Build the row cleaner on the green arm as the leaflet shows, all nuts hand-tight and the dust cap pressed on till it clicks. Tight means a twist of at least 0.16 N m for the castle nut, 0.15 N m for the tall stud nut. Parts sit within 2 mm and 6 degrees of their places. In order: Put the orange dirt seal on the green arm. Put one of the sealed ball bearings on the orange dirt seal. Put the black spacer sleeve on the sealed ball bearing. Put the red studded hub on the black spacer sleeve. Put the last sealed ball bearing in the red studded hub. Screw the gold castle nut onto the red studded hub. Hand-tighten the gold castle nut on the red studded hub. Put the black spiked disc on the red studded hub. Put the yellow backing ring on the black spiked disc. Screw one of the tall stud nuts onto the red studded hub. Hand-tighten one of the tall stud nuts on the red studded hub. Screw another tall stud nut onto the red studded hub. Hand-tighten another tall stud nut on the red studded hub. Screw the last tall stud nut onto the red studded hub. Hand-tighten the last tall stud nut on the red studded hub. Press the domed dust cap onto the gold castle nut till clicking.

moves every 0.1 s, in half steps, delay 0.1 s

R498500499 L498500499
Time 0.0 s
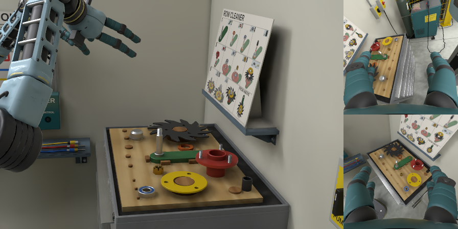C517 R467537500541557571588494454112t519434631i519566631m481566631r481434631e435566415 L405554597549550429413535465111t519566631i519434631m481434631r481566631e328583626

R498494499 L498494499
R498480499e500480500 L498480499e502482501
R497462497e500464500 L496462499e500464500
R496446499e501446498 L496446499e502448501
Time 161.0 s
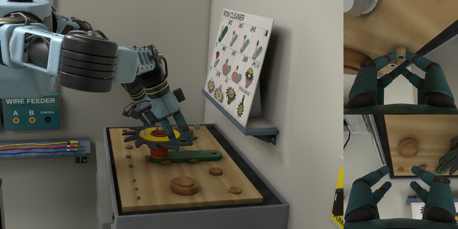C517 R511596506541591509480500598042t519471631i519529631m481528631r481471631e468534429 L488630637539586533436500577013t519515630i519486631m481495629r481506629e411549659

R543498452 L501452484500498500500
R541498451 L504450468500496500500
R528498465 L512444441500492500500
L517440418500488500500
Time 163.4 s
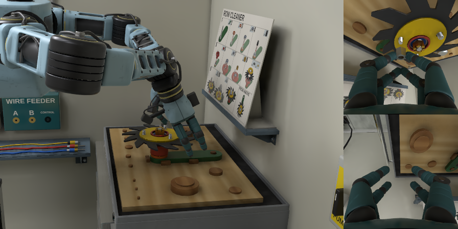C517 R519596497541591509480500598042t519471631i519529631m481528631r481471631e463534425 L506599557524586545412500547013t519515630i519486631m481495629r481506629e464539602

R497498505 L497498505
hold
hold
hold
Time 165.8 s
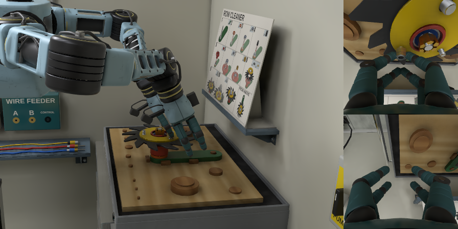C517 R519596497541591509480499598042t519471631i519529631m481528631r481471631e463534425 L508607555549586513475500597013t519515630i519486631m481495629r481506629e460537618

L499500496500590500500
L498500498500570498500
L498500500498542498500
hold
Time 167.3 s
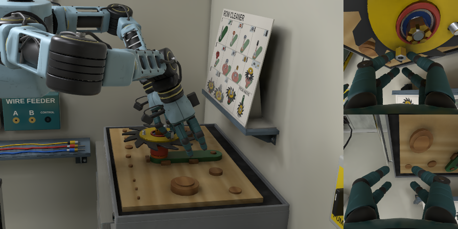C517 R519596497541591509480500598042t519471631i519529631m481528631r481471631e463534425 L508607553547586481538500593022t519520631i519481631m481490629r481510629e454534630

L497498504502476502500m500492501
L499500506501430506500t500501500m500495501r500505501e526506454
L500500508500392508500t500501500m500497501
L500498510500370510500
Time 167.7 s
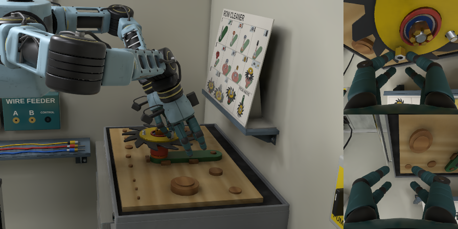C517 R519596498541591509480500598042t519471631i519529631m481528631r481471631e463534425 L508607554548587492515500599022t519519631i519481631m481482630r481518630e456534628

L498496510498364510500e535524409
L492498511496362509500e528524412
L489498512494362509500
L485498511493364507500
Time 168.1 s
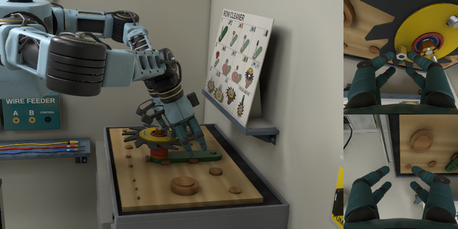C517 R519596497541591509480500598042t519471631i519529631m481528631r481471631e463535425 L508607556534590526437500578023t519520631i519480631m481481631r481519631e462538613

L486498509493364505500
L484500507496364501500
L483500503498364500500e502524449
L482500498500366498500e501520455
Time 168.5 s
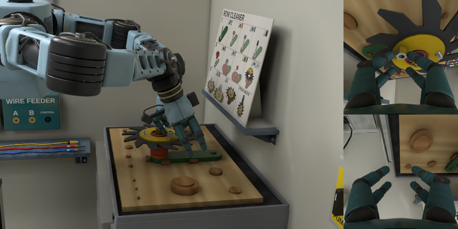C517 R519596497541591509480500598042t519471631i519529631m481528631r481471631e463535425 L505607558501592538400500505023t519520631i519480631m481481631r481519631e464544603

L484500497500366498500e499518467
L485500495500366498500e498520481
L487500495500378500500
L491498496500400500500
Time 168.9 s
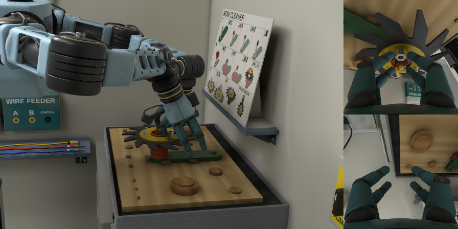C517 R519596497541591509480500598042t519471631i519529631m481528631r481471631e463534425 L502607557473592527429500430023t519520631i519480631m481481631r481519631e464547597

L492498498500432500500t500494500i500505500m500505500r500496500
L494498499500464498500
Lt500494500m500505500r500496500
Lt500500499i500502500m500505500r500495500
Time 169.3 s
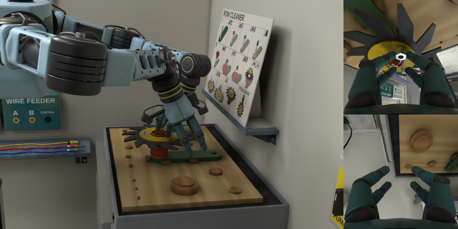C517 R519596497541591509480500598042t519471631i519529631m481528631r481471631e463535425 L501607556465592515462500408016t519516632i519483631m481485631r481516631e463550598

L497500504500500500500i500500499m500504500
L497500504t500497499i500502499m500501500r500499500
Lt500491498i500509497m500507497r500494497
Lt500487496i500516494m500513494r500488494
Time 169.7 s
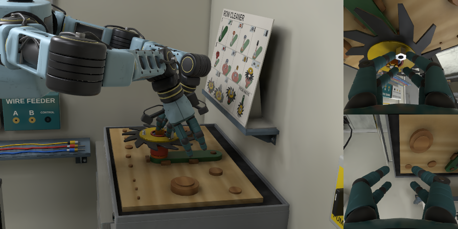C517 R519596497541591509480500598042t519471631i519529631m481528631r481471631e463535425 L501607556465592515462500407016t519516631i519483631m481488631r481513631e463550598

Lt500485494i500521491m500517491r500483492
Lm500513493r500487494
L499498506500524500500
L502498509500568500500
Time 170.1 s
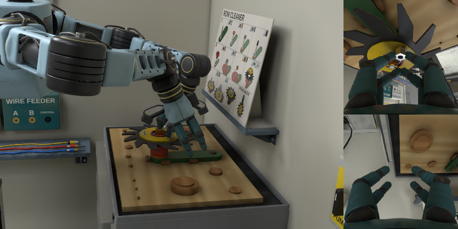C517 R519596497541591509480500598042t519471631i519529631m481528631r481471631e463535425 L501607556465592515461500408013t519514631i519485631m481495628r481506628e463550598

L504500511500606500500
L508498512500626500500e505478497
L510498510500632500500e503474513
L511498506500634500500e503472523
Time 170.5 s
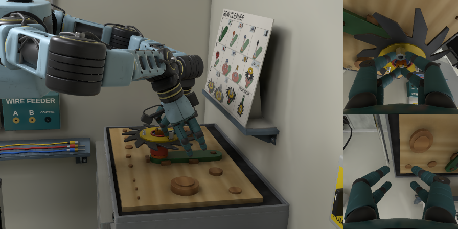C517 R519596497541591509480500598042t519471631i519529631m481528631r481471631e463535425 L502607557477592531420500440013t519514631i519485631m481495628r481506628e463548597

L511500504500634500500e501476535
L512500500500632500500e500474541
L511500498500632500500
L511498496500632500500
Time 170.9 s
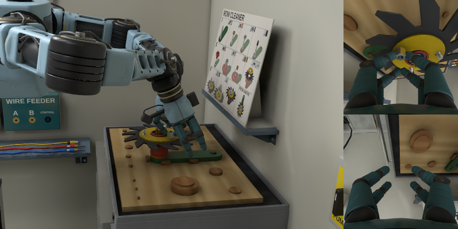C517 R519596497541591509480500598042t519471631i519529631m481528631r481471631e463534425 L506607558511592537404500527013t519514631i519485631m481495628r481506628e464543603

L509498494500632500500
L508500491500632500500e485474564
L504500489500634500500
L502500488500634500500
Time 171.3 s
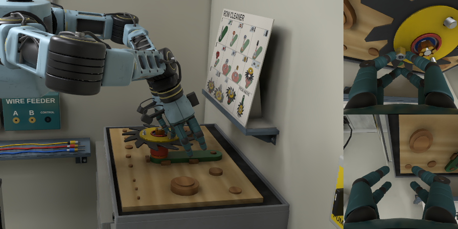C517 R519596497541591509480500598042t519471631i519529631m481528631r481471631e463534425 L508607556534592518454500589013t519514631i519485631m481495628r481506628e462539614

L498500487500634502500
L497500487500632502500
L494500489500632500500e476490546
L492500490498634500500e481496535
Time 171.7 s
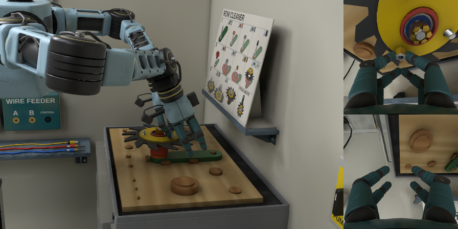C517 R519596498541591509480500598042t519471631i519529631m481528631r481471631e463535425 L508607553535593488534499594013t519514631i519485631m481495628r481506628e457537625

L489498492498634500500
L487500493498634500500
L487498495498622500500
L488498498498600500500
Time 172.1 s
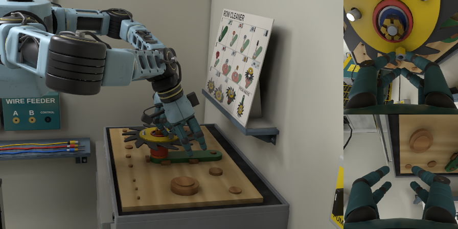C517 R519596497541591509480500598042t519471631i519529631m481528631r481471631e463534425 L506607551515593466592500540013t519514631i519485631m481495628r481506628e454537630

L490498498498568500500
L492500498498536500500
hold
hold
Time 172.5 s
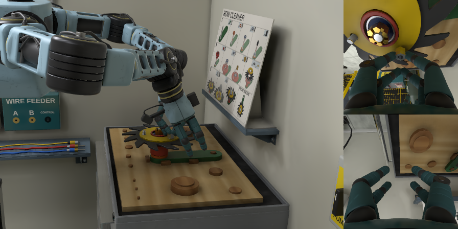C517 R519596498541591509480500598042t519471631i519529631m481528631r481471631e463534425 L505607551500592462600500502013t519514631i519485631m481495628r481506628e455541628

hold
Lt499489496i500515494m500508496r500492496
Lt500496499i500505499m500503499r500497499
Lt500501500i500499500m500499500r500501500
Lt500503500i500497500m500497500r500503500
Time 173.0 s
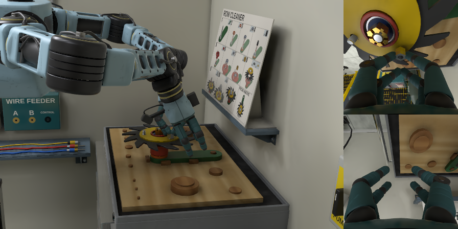C517 R519596498541591509480500598042t519471631i519529631m481528631r481471631e463534425 L505607551500592462600500501014t519514631i519484631m481495628r481507628e455541628

Lt500504500i500495500m500496500r500505500
hold
L498498502t500502500i500499500
Lm500494501r500505501
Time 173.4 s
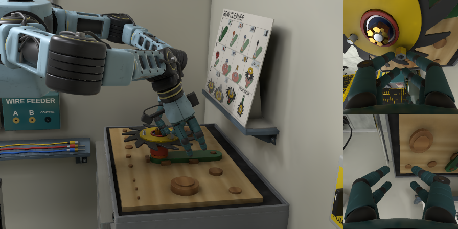C517 R519596497541591509480500598042t519471631i519529631m481528631r481471631e463534425 L505607550500592462600500501022t519519631i519480631m481491628r481511628e455541628

L500498502500492498500m500492502r500506502
L504498503500454498500m500492502r500506502e496486509
L505500505502410500500m500494502r500505502
L507498506500378500500
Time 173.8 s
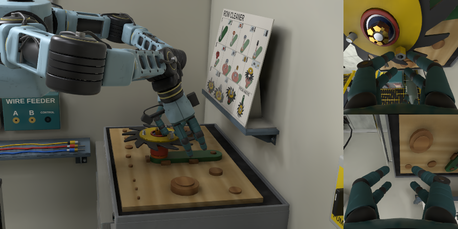C517 R519596497541591509480500598042t519471631i519529631m481528631r481471631e463534425 L505607550504593462600500510022t519519631i519481631m481484630r481516630e455540629

L507498507498368500500e502470498
L506496509498364498500
L506498511498364498500m500499500
L504498511500362500500
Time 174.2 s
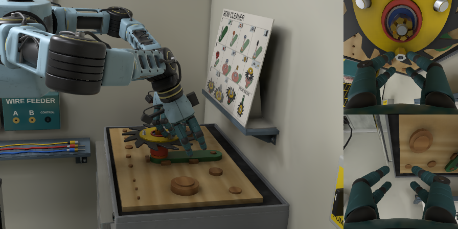C517 R519596497541591509480500598042t519471631i519529631m481528631r481471631e463534425 L508607552529593476565500576022t519519631i519481631m481481631r481519631e455535629

L502498513500362500500e528508442
L497498514500362498500e530508431
L493498513500362498500e527514430
L491498513500362498500e523522427
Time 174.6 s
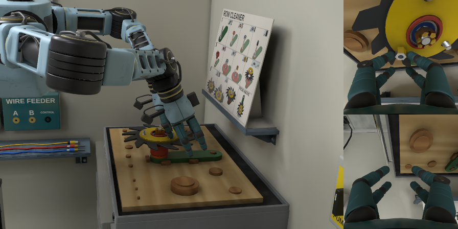C517 R519596497541591509480500598042t519471631i519529631m481528631r481471631e463534425 L509607555537593505487500599022t519520631i519481631m481480631r481519631e460536620

L487498512500362500500e519524428
L485500511500364500500e514528431
L484500509500364500500e512524433
L483498505502364500500
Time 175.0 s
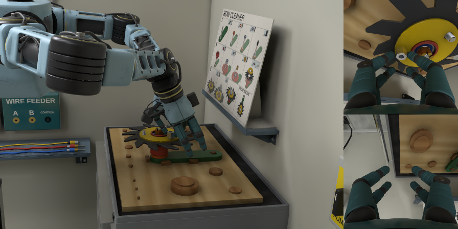C517 R519596497541591509480500598042t519471631i519529631m481528631r481471631e463534425 L507607557521593531417500556022t519520631i519481631m481480631r481519631e463540608

L483498503502364498500
L482498498500366498500
L482500496500366498500
L484500497500366500500e498520479
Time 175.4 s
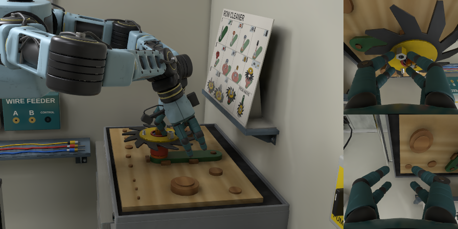C517 R519596497541591509480500598042t519471631i519529631m481528631r481471631e463534425 L504607558491592537403500476022t519520631i519481631m481480631r481519631e464544599

L487500495500364500500
L489500492500364498500
L492500490500364498500
L494500491500364500500e490522547
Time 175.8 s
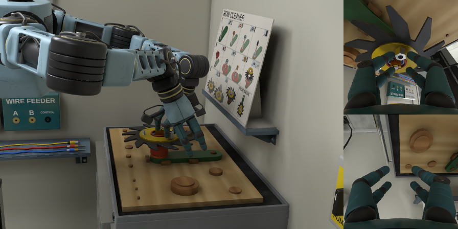C517 R519596497541591509480500598042t519471631i519529631m481528631r481471631e463534425 L502607556468592521444500417022t519520631i519481631m481480631r481519631e463548598

L496500489500368500500
L498498491500388500500
L499498494500414500500t499494500i500505500m500505500r500495500
L498498498500448500500
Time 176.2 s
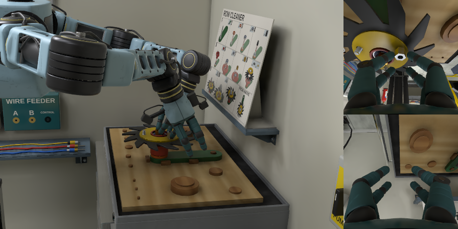C517 R519596497541591509480500598042t519471631i519529631m481528631r481471631e463534425 L501607553464593489530500405022t519520631i519481631m481480631r481519631e461553607

Lt500494500i500505500
Lt500499499i500500499m500505500r500495500
Lt500500499m500505500r500496500
Lt500494498i500508497m500506498r500494498
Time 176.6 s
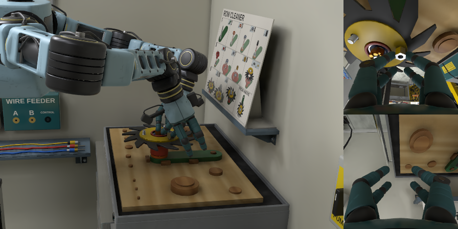C517 R519596497541591509480500598042t519471631i519529631m481528631r481471631e463534425 L502607552467593481551501414016t519516632i519483632m481485631r481514631e460554611

Lt500489497i500516495m500511495r500489495
Lt500485494i500522491m500516491r500484491
L497498504498508500500m500513493r500487493
L495498505500544500500t500485494
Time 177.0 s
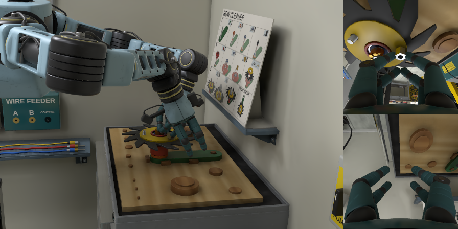C517 R519596497541591509480500598042t519471631i519529631m481528631r481471631e463534425 L502607552467592481551501414013t518514631i519485631m481494628r481506628e460554611

L494498509500584500500t500486494
L495498513500614500500
L497498516500624500500e517470438
L499498514500626500500e513470447
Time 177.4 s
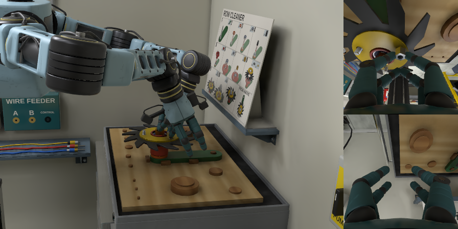C517 R519596497541591509480500598042t519471631i519529631m481528631r481471631e463534425 L501607554462592495512500401013t518514631i519485631m481494628r481506628e462552604

L501498515500628500500e510474459
L503498513500628500500e505480476
L506498511500628500500e504480491
L508498510500628500500e503480505
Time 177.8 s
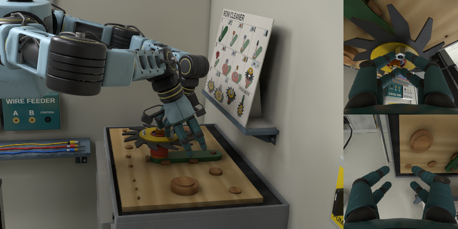C517 R519596497541591509480500598042t519471631i519529631m481528631r481471631e463534425 L502607557470592524439500421013t518514631i519485631m481494628r481506628e463548597

L511498508500628500500e503478517
L511498504500626500500e500480529
L512498502500626500500e501474535
L510498500500626500500
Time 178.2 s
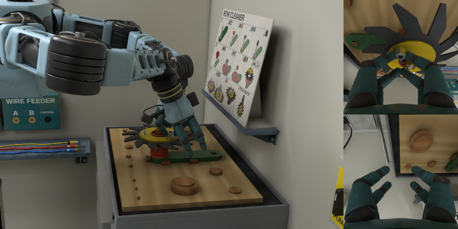C517 R519596497541591509480500598042t519471631i519529631m481528631r481471631e463534425 L504607558496592538401500488013t518514631i519485631m481494628r481506628e464544600

L511498496500626500500
L509498494500626502500
L507498493500628502500e488474561
L506498491500628502500
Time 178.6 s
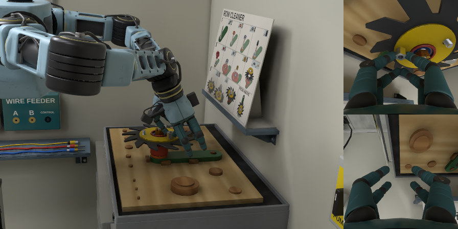C517 R519596497541591509480499598042t519471631i519529631m481528631r481471631e463535425 L507608558521592533415500553013t519514631i519485631m481494628r481506628e463540609

L502498488500628500500
L500498488500626500500
L498498487500626500500e473490564
L494498489500626502500e475488554
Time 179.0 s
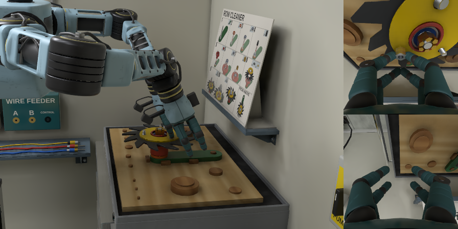C517 R519596497541591509480499598042t519471631i519529631m481528631r481471631e463535425 L509608555538592505488499599013t519514631i519485631m481494628r481506628e460536620

L492498488500628502500e476492546
L490498490500628502500e481502535
L489498492498628500500e487508522
L487498493498628500500e494520509
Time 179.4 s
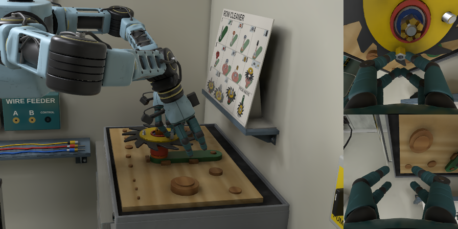C517 R519596497541591509480500598042t519471631i519529631m481528631r481471631e463534425 L508608552532593481553499585013t519514631i519485631m481494628r481506628e455535629

L485498495498628500500e501526496
L484498499500628500500
L484498501498624500500
L485498501498606500500
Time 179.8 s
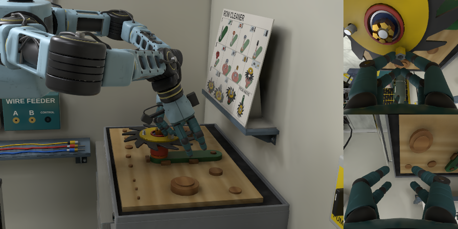C517 R519596497541591509480500598042t519471631i519529631m481528631r481471631e463535425 L505608551505593463599500513013t518514631i519485631m481494628r481506628e455539629

L489498502498582500500
L491498502500550498500
hold
hold
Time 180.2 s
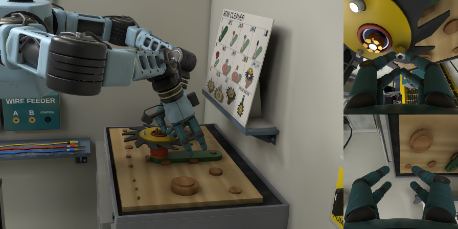C517 R519596497541591509480500598042t519471631i519529631m481528631r481471631e463535425 L503608551484592465592500460013t519514631i519485631m481494628r481505628e458543623

hold
L496498501500500500500
hold
Lt500489496i500516494m500508497r500492497
Lt500496499i500505498m500503499r500497499
Lt500501500i500499500m500499500r500501500
Lt500503500i500497500m500497500r500503500
L498498502t500504500i500496500m500496500r500504500
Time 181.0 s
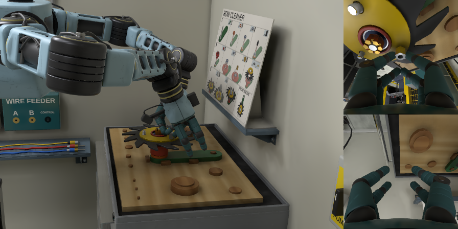C517 R519596497541591509480500598042t519471631i519529631m481528631r481471631e463535425 L503608551484593466590500457016t519516631i519483631m481493628r481507628e458543623

L498498502
Li500499500m500496500r500504500
Lm500494502r500506502
L498500502500492500500m500493502r500507502
